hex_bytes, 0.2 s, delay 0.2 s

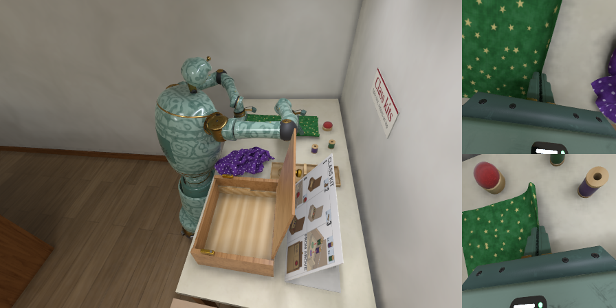R 286 922 1043, 51 85 -12, -24 1 -97, 2. L -41 926 1122, 13 99 -4, -24 0 -97, 2. Base. Camera 959, -10 70 70, 99 14 0

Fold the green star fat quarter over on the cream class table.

7FC80E80A800800800F2E7FB80D805800800800F2F800800800
